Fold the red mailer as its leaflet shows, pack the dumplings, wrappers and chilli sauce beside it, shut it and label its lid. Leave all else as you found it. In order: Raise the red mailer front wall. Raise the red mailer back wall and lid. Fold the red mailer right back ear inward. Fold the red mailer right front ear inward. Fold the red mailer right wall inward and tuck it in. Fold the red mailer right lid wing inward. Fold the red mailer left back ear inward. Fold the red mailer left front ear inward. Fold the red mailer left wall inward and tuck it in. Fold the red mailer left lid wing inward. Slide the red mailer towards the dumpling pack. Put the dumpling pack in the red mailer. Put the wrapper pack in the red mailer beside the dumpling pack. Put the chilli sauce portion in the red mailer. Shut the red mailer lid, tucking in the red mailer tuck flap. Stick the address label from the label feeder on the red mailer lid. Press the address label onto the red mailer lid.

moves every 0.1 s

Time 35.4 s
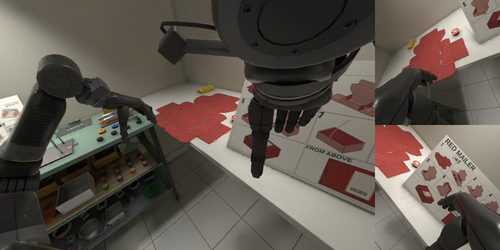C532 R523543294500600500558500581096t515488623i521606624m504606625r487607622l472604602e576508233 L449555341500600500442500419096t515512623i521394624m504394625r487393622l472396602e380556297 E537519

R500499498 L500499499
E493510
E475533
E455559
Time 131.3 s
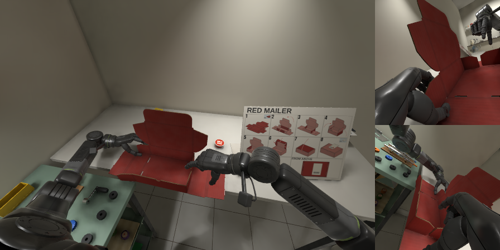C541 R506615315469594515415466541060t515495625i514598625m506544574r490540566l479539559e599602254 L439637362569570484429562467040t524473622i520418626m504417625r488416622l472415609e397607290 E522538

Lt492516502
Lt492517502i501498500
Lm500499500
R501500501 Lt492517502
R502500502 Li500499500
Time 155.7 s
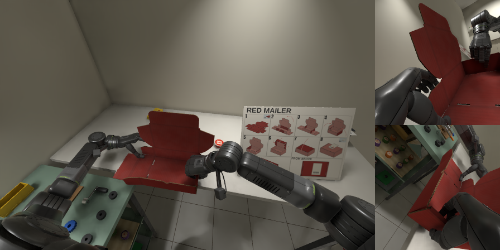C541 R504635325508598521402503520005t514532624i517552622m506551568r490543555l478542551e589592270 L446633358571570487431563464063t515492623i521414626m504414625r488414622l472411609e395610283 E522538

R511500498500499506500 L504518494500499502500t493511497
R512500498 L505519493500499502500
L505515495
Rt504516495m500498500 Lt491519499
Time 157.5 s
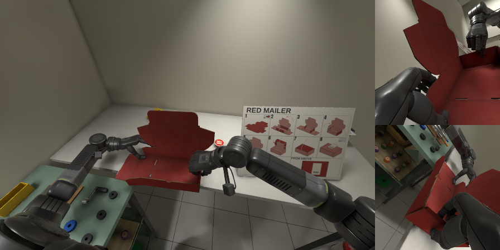C541 R507629325503598521402499519007t514532624i516555623m506553570r490543556l478542551e592590269 L447635358569572488430561464054t517483621i521414626m504414625r488414622l472411609e394610282 E522538

R502477502501500505500t501490500i500512501r500500503l500498503 L500501500498500499500t490520499
R505471502501501508500t501496500i500509501m500496502r500500503 L496490502496499499500
R510474502500503511500t501494501i499512502m500497501r500500504l501498505 L485480507491497498500
R514481501499505513500t501496501m500496503r500498505 L474475510487495498500
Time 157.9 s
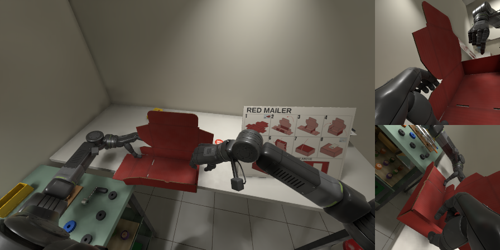C541 R508618325493597522403488521019t515524624i516568625m506548571r490543560l478540555e596588267 L443631358570570484432559457072t508500621i521414626m504414625r488414622l472411609e393609282 E522538

R519489501498506514500i499505501m500497501r500498505l501499504 L467471508492497500500t501502501
R520494501497507514500t500498500m500498500r500500502 L468473501500502504500t506496504i500502500m500503500r500502500l500503500
R521497502497508513500m500498500r500500502l500500502 L478481492507505510500t507489504i500504500m500504500r500504500l500505500e482478498
R521498503497508513500i499501500 L491492485509506514500t505494502i500501500m500501500r500504500e481482490
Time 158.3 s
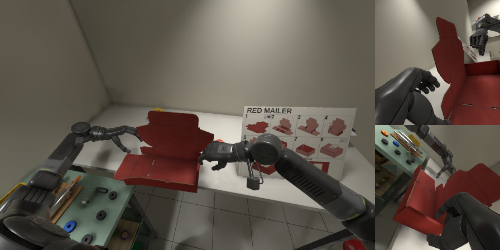C541 R515616326477595520409472531022t515522625i516571625m506545573r490541564l478539559e602592259 L433623358564575483427553458063t513495624i521416626m504417625r488416622l472415609e387601284 E522538

R520497503497508513500 L501500480510507516500t503482500i500508499m500504499e482486484
R520498502497508514500m500499501r500499501 L504502478511507517500t501499500i500503500m500502500r500502500l500501500
R520497502497508513500 L505502478511507517500t500497500
R521498502497508513500m500499501 L505502479511506517500t500498500i500502500m500502500r500502500l500501500
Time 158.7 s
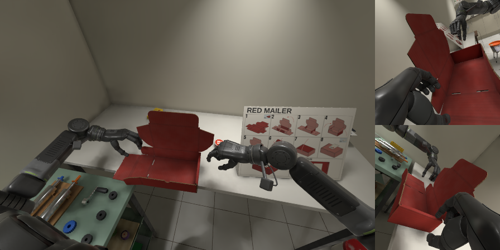C541 R522615327463591519419458542022t515521625i515572625m506544574r490540566l478539559e606597250 L433624351544589490413540472054t515488625i521420625m504419625r488419622l472417609e380596277 E522538

R519497504497507513500 L506503479511506516500t500498500i500501500m500501500
R519499505497508513500 L507503479511507516500t500497500i500502500m500502500l500502500
R517499508498508513500 L510503479511507516500t500499500i500499500m500501500
R516499511498509513500 L515503479512508515500t500500499i501500500m499500500r500501500
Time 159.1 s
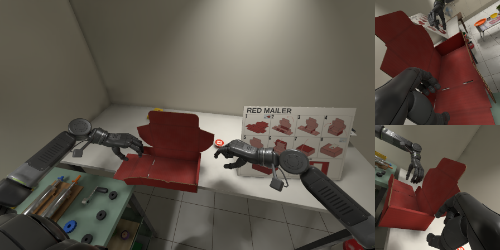C541 R529614330450584521433447551022t515521625i515572625m506543574r490540566l478539559e608601244 L435626343523597501404523485049t515485624i521421625m504421625r488420622l472419609e376592271 E522538

R513499515499509513500e497510493 L527503480513509513500t500499500m499500500
R511500519499510513500 L539503483514510510500m500501500r500501500l500501500e497494501
R509500522500510512500 L550503486514510507500t500495500i499503500e500494510
R507500524500510512500 L556503488513510505500t500499500i499500500m501500500r500501500e504496518
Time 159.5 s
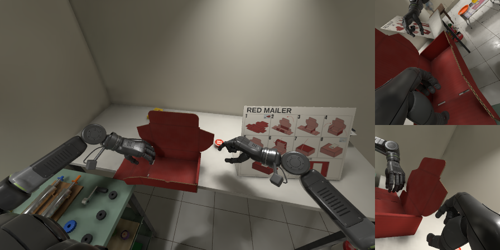C541 R532614337439575527450437559022t515521625i515572625m506543574r490540566l478539559e605605242 L450628338512598517401512501046t515483624i521423625m504422625r488421622l472419609e375590271 E522538

R500500522500508510500 L559502488513511504500i500501500m500501500e510503524
R490499520500506508500 L559504490513511504500e517513527
R482498516499504505500 L551514496511509503500
R480497513499502504500 L540523502509507501500
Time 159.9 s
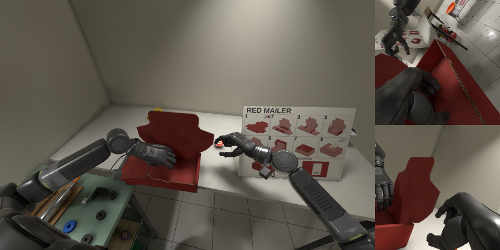C541 R527613345434569531461434563022t515521625i515572625m506543574r490540566l478539559e600608245 L470631336509595531401505515046t515484624i521423625m504423625r488421622l472419609e380594281 E522538

R486497507 L524520503505504500500
R494498503
hold
hold
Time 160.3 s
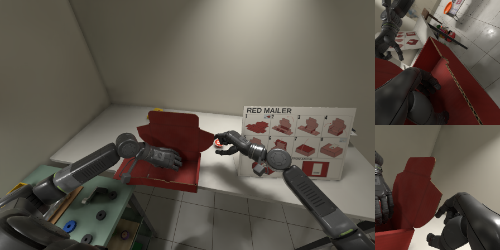C541 R525613347433568531462433564022t515521625i515572625m506543574r490540566l478539559e597609248 L474635336510594534402504518046t515484624i521423625m504423625r488421622l472419609e385600282 E522538

hold
hold
R501499498
R501499497
hold
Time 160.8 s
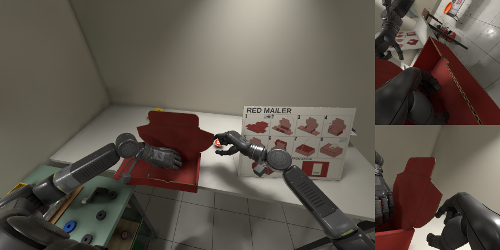C541 R525613346433568531462433564022t515521625i515572625m506543574r490540566l478539559e597609247 L474635336510594533402504518046t515484624i521423625m504423625r488421622l472419609e385600282 E522538

hold
hold
L498507503500499500500
L496514506500498500500
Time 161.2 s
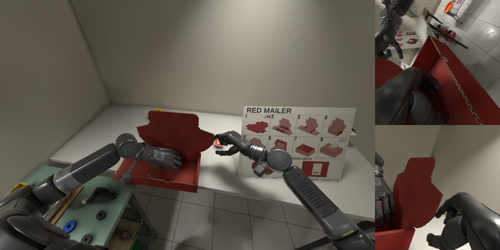C541 R525613346433568531462433564022t515521625i515572625m506543574r490540566l478539559e598609247 L474636337510594534402505518046t515484624i521423625m504423625r488421622l472419609e385600282 E522538

L496517506
L498515504
L499519502
R500500500500500499500 L499523502
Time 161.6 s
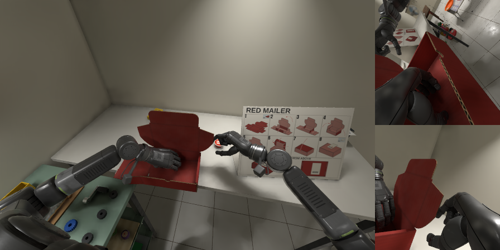C540 R525613347433568531462433563022t515521625i515572625m506543574r490540566l478539559e597609249 L473639340510593535401505516045t514483624i521423625m504423625r488421622l472419609e385601283 E522538

R495501490502500494500 L499524503
R489501478504500489500 L498523503498500501500t502501501
R484502473504501486500e526479492 L498523504t503501502i501499501
R481502475503502487500e518485495 Lt504501502
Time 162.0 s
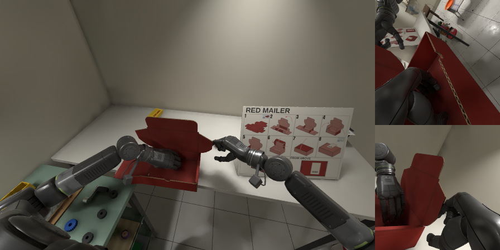C540 R521613339444575536453436561022t515521625i514572625m506543574r490540566l478539559e603605247 L473639340509593536401504515046t513484624i520424625m504423625r488421622l472419609e385601283 E522538

R475500481502504487500e498504499
R499501504500500500500e500500499 L499501503500500500500i502497501m500499500
Ri501500501e504494501 Lt505501501
R514501513i501501501 Lt505502501i502497501
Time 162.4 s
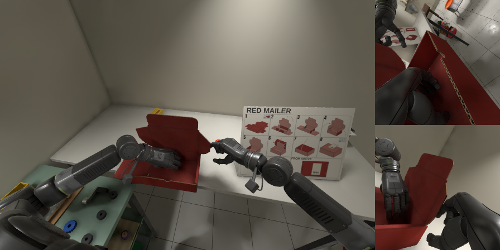C541 R520614337446576536452437561022t515521625i515573626m506543574r490540566l478539559e605603244 L473638339509593536401504515048t516484625i522422626m504422625r488421622l472419609e385600281 E522538

hold
Li499501500
hold
Ri500499499 L501502499
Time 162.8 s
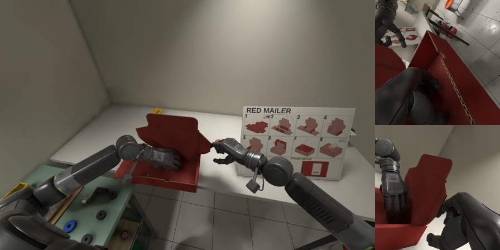C541 R520614336446576536452437561022t515521625i515573626m506543574r490540566l478539559e606603245 L473638339509593536401504515048t516484625i521422626m504422625r488421622l472419609e385600282 E522538

L501501499t502501500
Ri500499499 L501500499
Lt501501499
hold
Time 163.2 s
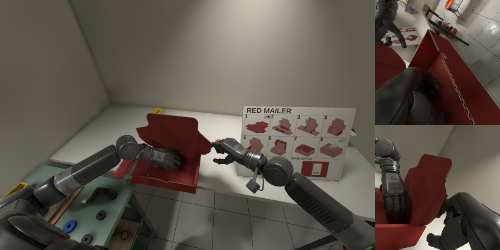C541 R520614336446576536452437561021t515521625i516572625m506543574r490540566l478539559e606603244 L473638339509593536401504515049t516486625i521422626m504422625r488421622l472419609e385600281 E522538

hold
Lt500499500
hold
Ri499501501
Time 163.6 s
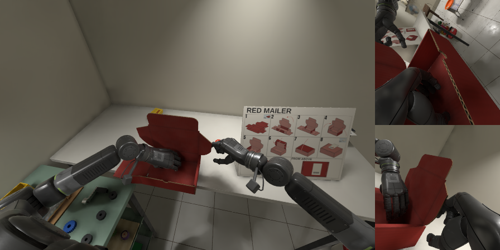C541 R520614336446576536452437561022t515521625i516572625m506543574r490540566l478539559e606603244 L473638339509593536401504515049t516485624i521422626m504422625r488421622l472419609e385600281 E522538

Lt500499500i500501500
L500504500t500498500m500501500
R499499498500500499500 L500507500
R492499491499502496500 L500507499t500498500
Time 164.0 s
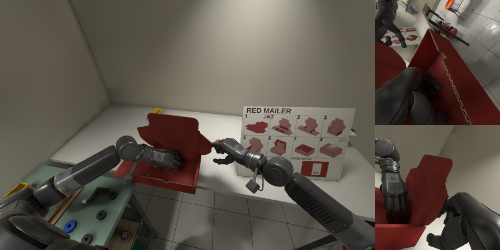C541 R520614336447577536451437561022t515521625i515573626m506543574r490540566l478539559e606603245 L473638339509593536401504515047t515485624i521423626m504423625r488421622l472419609e385601281 E522538

R484499484499505493500e487518495
R477498485500507491500e476528497 Li501500499
R471495492500509489500i501499499e464529507 Lt501497500
R467492502500510490500i501499499e458523519
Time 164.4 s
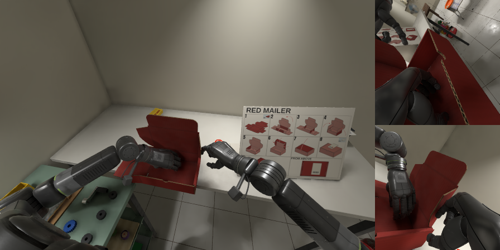C541 R511613332461583540450444566021t515521625i515571625m506543574r490540566l478539559e598611245 L473638339509593536401504515048t514485624i521422625m504423625r488421622l472419609e385601281 E522538

R467490513501510493500 Lt502497500
R470492521502509496500
R476496528501508498500i500503501 Lt503497501i501501501
R482500530501507499500i500504501 Lt503497501
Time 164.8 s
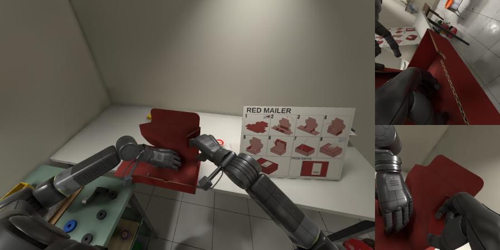C541 R501611340470584545456446571021t515521625i515570625m506543574r490540566l478539559e582616254 L473638339509593536401504515047t514484624i521422625m504423625r488421622l472419609e385600281 E522538

R489503529501506500500i500504501
R495504523502505500500i500504501 Lt503497500
R499503514 Li501502500
Ri499504501
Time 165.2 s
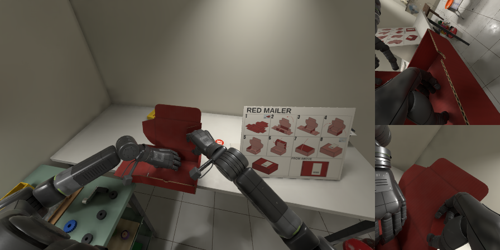C541 R499612347473583549459444573021t515521625i516570625m506543574r490540566l478539559e575616257 L473638339509593536401504515047t514484625i521422626m504423625r488421622l472419609e385600281 E522538

Ri499505501 Lt504497500
hold
Ri499506501
hold
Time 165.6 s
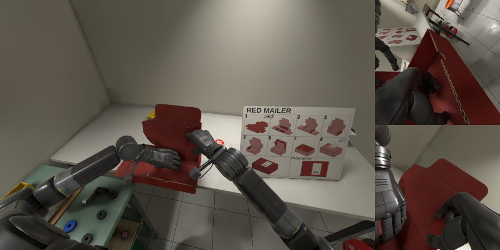C541 R499612347473583549459444572021t515521625i515571626m506543574r490540566l478539559e575616257 L473638339509593536401504515047t514484625i521422626m504423625r488421622l472419609e385600281 E522538

Ri499506500 Li501503500
R502500497499499500500
R505498487498497500500i499506500 Lt504496500
R508496477497496499500
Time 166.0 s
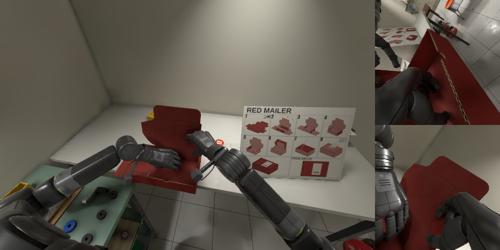C541 R500611344472584547458445572023t515521625i515575625m506543574r490540566l478539559e576616257 L473638339509593536401504515047t514484624i521422626m504423625r488421622l472419609e385600281 E522538

R511495473497495498500 Lt505496500
R514496473496494497500
R517497475495493496500i499500500 L501507500i501504500
R519500474494492495500
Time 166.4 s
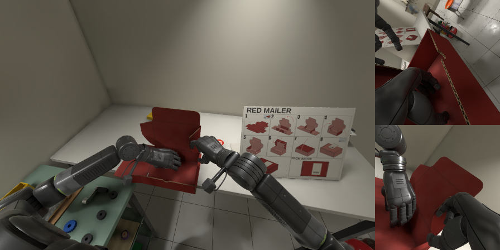C541 R505610333472587540450451571024t515521625i514576626m506543574r490540566l478539559e585614254 L473638339509593536401504515047t515484625i521422626m504423625r488421622l472419609e385600281 E522538

R521504468494491494500i499499500
R518506469496491494500i501497500
R511504481 Li500504499
Ri501497500
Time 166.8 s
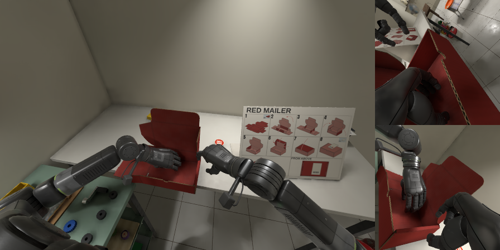C541 R510612324474590534441457568023t515521625i515574626m506543574r490540566l478539559e594611249 L473638339509593536401504515046t515484625i521424625m504423625r488421622l472419609e385600282 E522538

Lt505495499
hold
Li500501500
hold
R501500501
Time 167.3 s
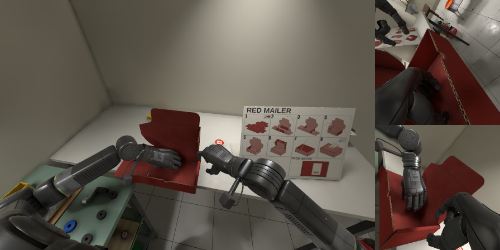C541 R510612324474590534441458568022t515521625i515573626m506543574r490540566l478539559e595611249 L473638339509593536401504515046t515484624i521424625m504423625r488421622l472419609e385600281 E522538

R501500502 Li500500501
hold
Lt506495500
Li500498500
hold
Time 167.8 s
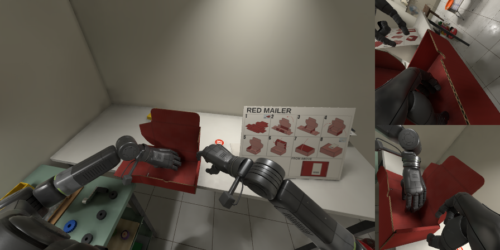C541 R510612324474591534441458568022t515521625i515573626m506543574r490540566l478539559e595611249 L473638339510593536401504515045t515484624i521425625m504423625r488421622l472419609e385600281 E522538

R502500500 Lt506495501
R506499497 L503506498i500498501
R510498494 L504506496
R510498494 L506507494
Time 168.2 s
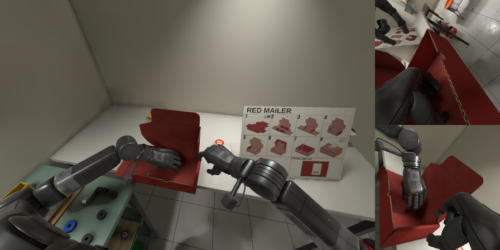C541 R512611323474591534441458568022t515521625i515573626m506543574r490540566l478539559e596610248 L474638339509593537401504515045t514484625i521425625m504423625r488421622l472419609e385601281 E522538

Rt500499500i499500500 L506505492i501496500
R507499496501498499500 L503496492497502499500
R510500494502496498500i500501500 L496485495495504498500i501495500
R513500491503495497500t500499500 L484477500495500496500i500499500
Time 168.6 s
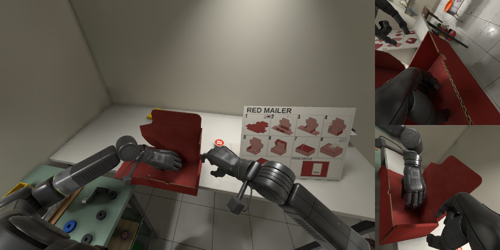C541 R514611320475590534439458566023t515520625i515573626m506543574r490540566l478539559e599609245 L474636336510594534402505517043t519480625i521421625m504423625r488421622l472419609e384599281 E522538

R512500490503494497500t500499500i500501500 L474475502494492494500t498502499i500501500
R512500490503494496500 L468478502494487493500t495504499
R513499490503494496500t500499500i500501500 L467480502494485493500e480482473
R513500490503494496500t500499500 L467482502494485493500e487493470
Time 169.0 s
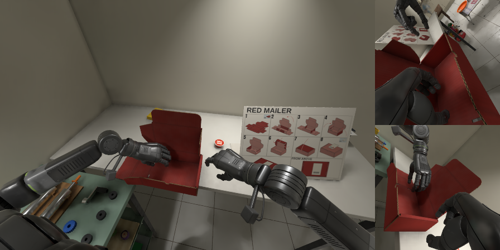C541 R519611317477590536432458560025t515520625i515574626m506543574r490540566l478539559e605606241 L463628337515595528401514503046t516483624i521422625m504423625r488421622l472419609e376590275 E522538

R513500491503494497500 L467482503494484493500e492503467
R509500494 L467482503494484494500e496508469
R505500497 L468482503494485494500e499510472
L478488502496490496500
